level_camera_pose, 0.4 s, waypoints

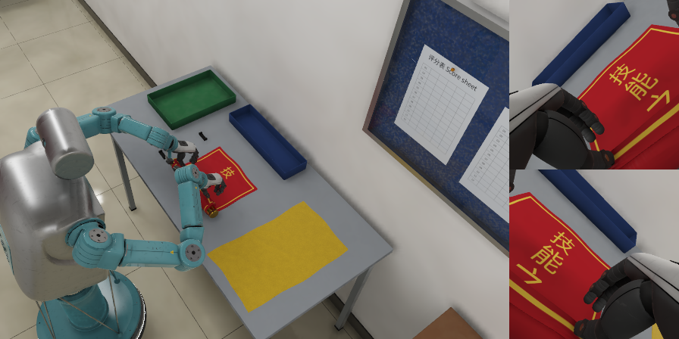R -89 1484 1109, 0 100 0, 83 -1 56, 23, tips 15 28 125, 21 66 125, 4 66 126. L -196 1486 1259, 0 100 0, -83 0 -56, 23, tips 15 -28 124, 21 -66 125, 4 -66 125. Base. Camera 2324, 4 77 64, 100 -5 0
R478871527500600500583499556023t500500500i500500500m500500500 L451871565500600500417500444023t500500500i500500500m500500500 B500500500

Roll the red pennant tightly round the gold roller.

R484871532504600503582496556025t500499500m500501500 L458871570503600502418504444025t500501500i500499500
